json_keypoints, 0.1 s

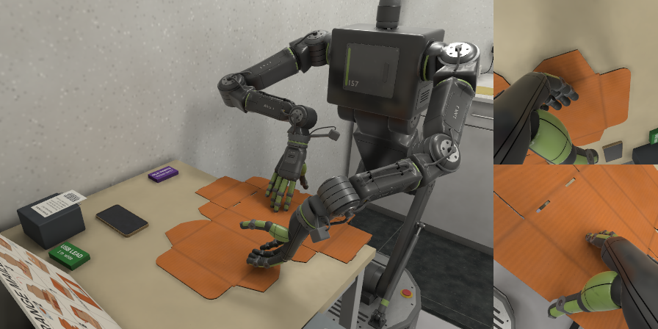R 355 -60 817, -24 -3 -97, 95 17 -25, 96, tips 26 10 127, 23 134 107, 3 153 101, -17 137 105, -39 125 83. L 687 52 880, 44 -88 -16, 7 -14 99, 73, tips 15 -3 124, 21 -91 125, 4 -91 125, -12 -91 122, -28 -93 108. Base. Camera 1175 509 1402, -65 -61 -44, -68 73 -2
{"right": {"points": [384.7, -55.7, 933.2, 300.0, -69.7, 831.3, 410.7, -50.1, 802.6], "thumb": [25.6, 10.2, 127.0], "index": [23.1, 134.3, 106.9], "middle": [2.9, 153.2, 101.4], "ring": [-17.0, 137.3, 105.2], "little": [-38.8, 125.1, 83.0]}, "left": {"points": [633.4, 157.8, 899.0, 689.8, 45.3, 926.0, 683.7, 58.6, 834.1], "thumb": [15.3, -2.6, 124.3], "index": [21.0, -90.7, 125.2], "middle": [3.9, -90.8, 124.9], "ring": [-12.5, -91.4, 121.6], "little": [-27.8, -92.7, 108.0]}, "base": [0.0, 0.0, 0.000]}

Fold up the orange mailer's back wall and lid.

{"right": {"points": [385.9, -55.9, 916.0, 293.7, -72.5, 821.1, 401.7, -52.5, 783.7], "thumb": [17.6, 6.2, 127.0], "index": [28.0, 130.3, 109.9], "middle": [9.9, 141.2, 113.4], "ring": [-13.0, 127.3, 113.2], "little": [-38.8, 125.4, 82.5]}, "left": {"points": [634.9, 157.8, 898.1, 691.3, 45.3, 925.1, 685.1, 58.7, 833.3], "thumb": [15.3, -2.5, 124.3], "index": [21.0, -90.3, 125.0], "middle": [4.0, -91.0, 125.3], "ring": [-12.5, -91.9, 121.6], "little": [-27.3, -93.4, 108.0]}, "base": [0.1, 0.1, 0.000]}
